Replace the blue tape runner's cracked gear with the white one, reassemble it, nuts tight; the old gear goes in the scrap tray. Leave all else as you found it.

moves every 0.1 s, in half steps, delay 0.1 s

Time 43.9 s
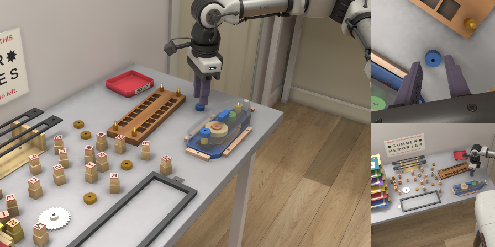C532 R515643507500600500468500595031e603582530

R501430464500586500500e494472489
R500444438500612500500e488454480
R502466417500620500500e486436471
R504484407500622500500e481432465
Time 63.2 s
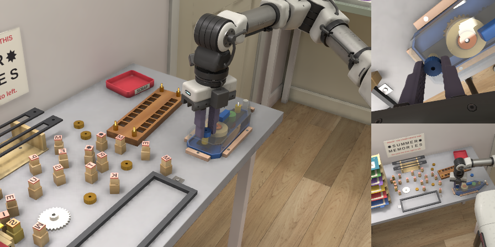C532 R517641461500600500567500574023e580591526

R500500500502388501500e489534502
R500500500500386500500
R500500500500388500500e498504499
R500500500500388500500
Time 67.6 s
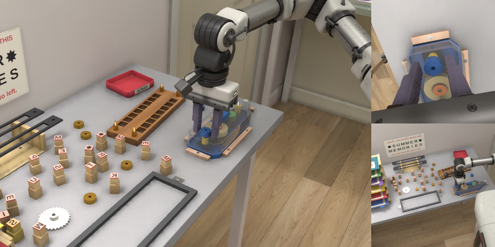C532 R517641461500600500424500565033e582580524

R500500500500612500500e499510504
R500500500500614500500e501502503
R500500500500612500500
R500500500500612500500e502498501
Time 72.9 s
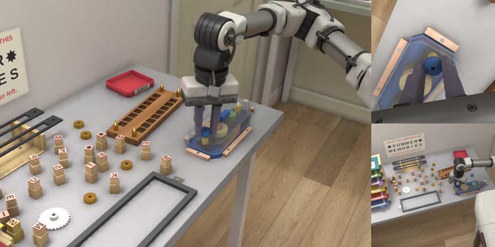C532 R517641461500600500410500457023e578596526

R500502500500388500500e504494501
R500502500500388500500
R500502500500388500500e497512501
R499502502502388501500e501492498
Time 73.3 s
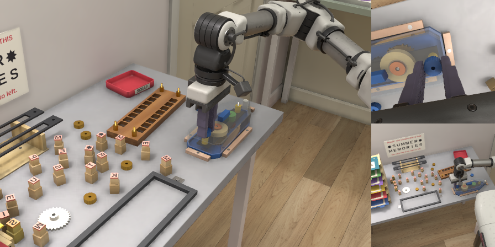C532 R517641461500600500467500405023e578597526

R500502500502388501500
R500502500500388500500
R500502500500396500510
R500502500500432500500
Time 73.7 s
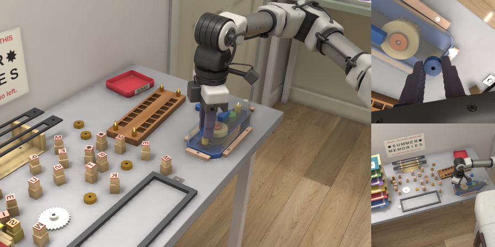C532 R517641461500600500544500410023e577599526

R500502500500472500500
hold
hold
hold
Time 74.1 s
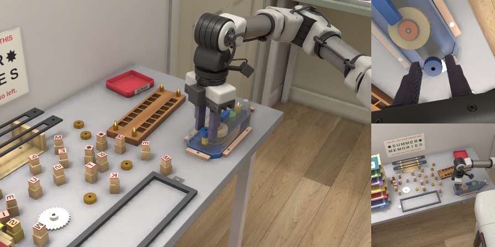C532 R517641461500600500561500421033e577600526

R500500500500508500500
R500500500500546500500
R500500500500588500500
R498500499500610500500
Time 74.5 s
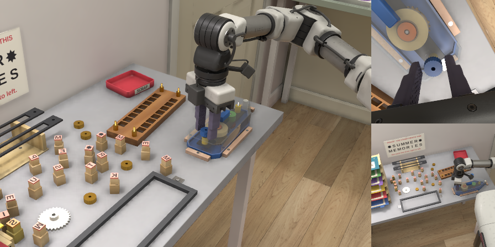C532 R517641461500600500544500410033e578597526

R500498500500614500500
R500500500500616500500
R500500500500616500500
R500500500500616500500
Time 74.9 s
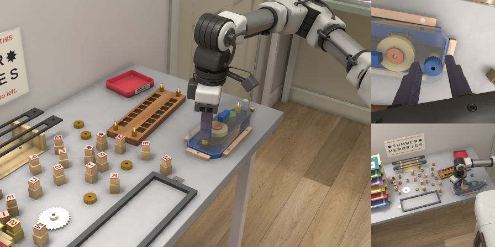C532 R517641461500600500466500406033e580591526

R500498500499616502500
R500498500499616502500e514456492
R500498500500616500500
R500500500498616499500
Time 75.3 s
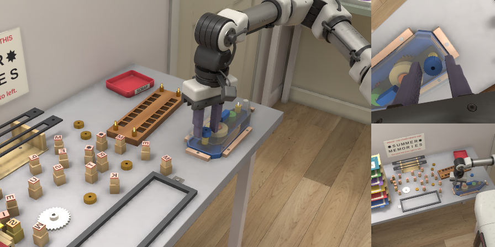C532 R517641461500600500405500470033e582582524

R497500501498616499500e503494499
R499500502500616500500
R500500500500616500500e499512504
R501500498500616500500
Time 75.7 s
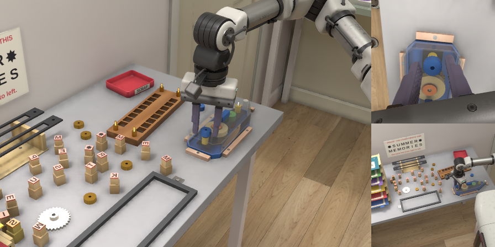C532 R517641461500600500413500549033e582580524

R500500500499608502500e501504503
R499500502500570500500
R500500500500528500500
hold
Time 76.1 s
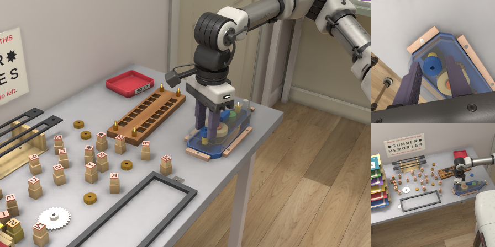C532 R517641461500600500449500586033e582580524

R501500498500500500484
hold
R500500500
hold
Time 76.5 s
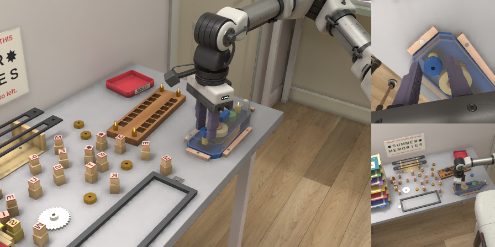C532 R517641461500600500449500586024e582580524

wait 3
R500500500500500500490
hold
hold
R500500500500454500500
R500500500500410500500
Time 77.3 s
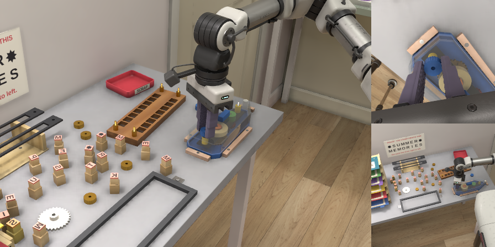C532 R517641461500600500432500574023e582581524

R500500500500386500500
R500500500500386500500
R500500500500384500500
R500500500500384500500
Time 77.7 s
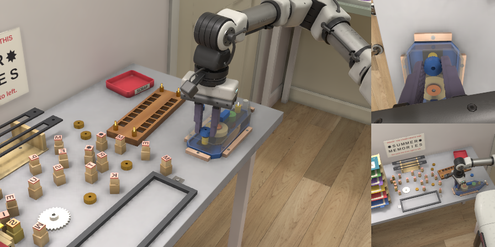C532 R517641461500600500401500512023e580589526

R500500500502384501500
R500502500502384501500
R500500500500384500500
R500500500500384500500e500504500
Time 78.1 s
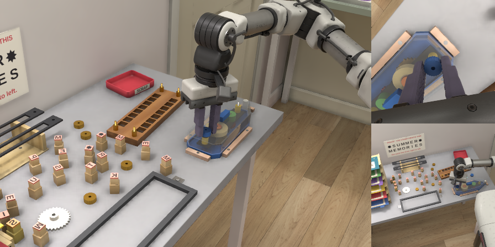C532 R517641461500600500430500429023e578596526

R500500500500384500500
R502500501500384500500
R500502500500384500500e502496501
R500500500502384501500
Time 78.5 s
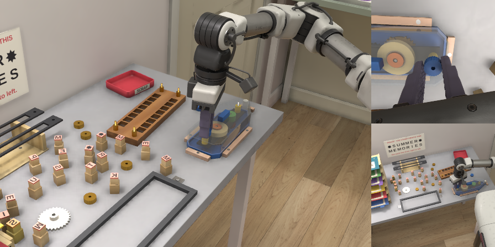C532 R517641461500600499494499400023e578597526

R500500500502384501500e498500499
R500500500500392500500
R500496500500430500500
R500492500500472500500
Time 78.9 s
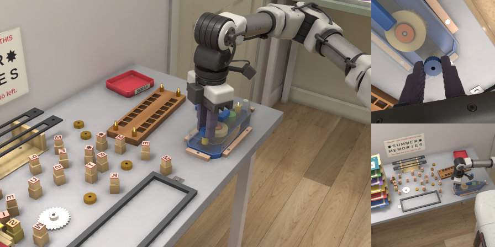C532 R517640461500600500561500421023e578598526

hold
R500498500500500500500
R500500500
hold
R500498500
R500492500
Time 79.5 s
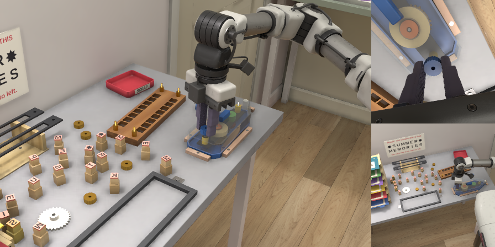C532 R517639461500600500561500421023e578598526

R499482497500508500500
R496472481500544500500
R495468464500584500500
R493476446500608500500
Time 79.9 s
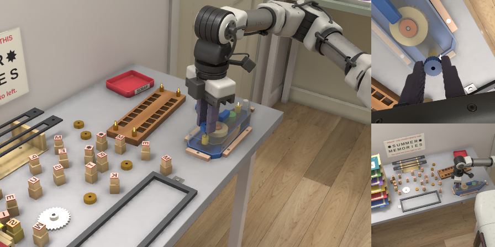C532 R516635458500600500536500407023e575592524

R492490439498616499500
R491506434498620499500
R492518439498622499500
R493536452500620500500
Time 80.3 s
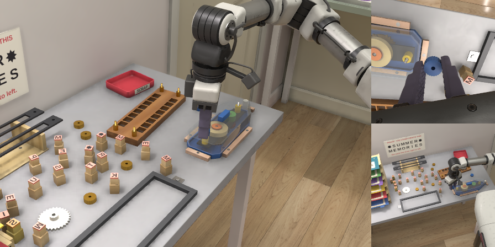C532 R515634446500600500465500406023e569582517

R494552470500612500500e475506486
R497558486499574502500e481532499
R500554496
R500544500500506500500
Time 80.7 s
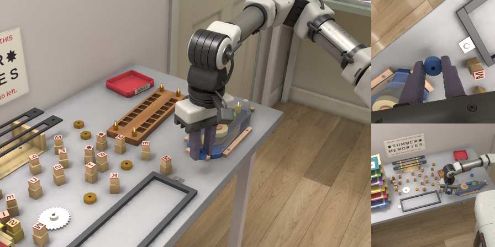C532 R514644441500600500416500446023e565584516

R500532500
R500518500
hold
hold
